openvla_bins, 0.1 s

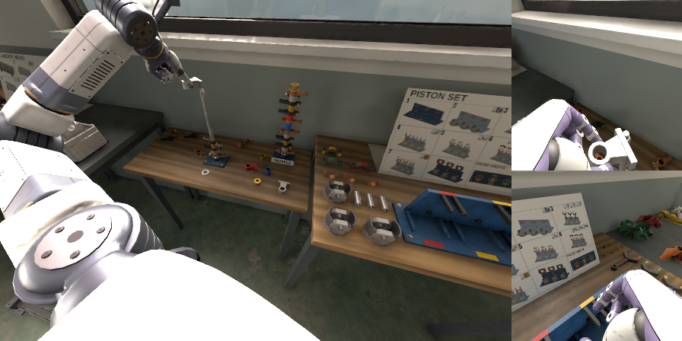R 550 51 312, -13 25 96, 97 -19 18, 22, tips 15 21 125, 15 73 126, 7 44 74, -10 40 66, -21 39 60. L -218 -278 535, 38 37 85, 65 55 -53, 13, tips 15 -26 124, 15 -64 125, 6 -45 62, -10 -42 56, -22 -42 51. Base. Head 35 46. Camera 584, 0 -69 -72

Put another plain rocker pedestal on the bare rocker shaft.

128 128 128 128 128 128 58 128 128 128 128 128 128 128 128 128 128 128 128 128 128 128 130 123 132 128 116 115 0 128 128 128 128 128 128 128 128 128 128 128 128 128 128 128 128 128 128 128 128
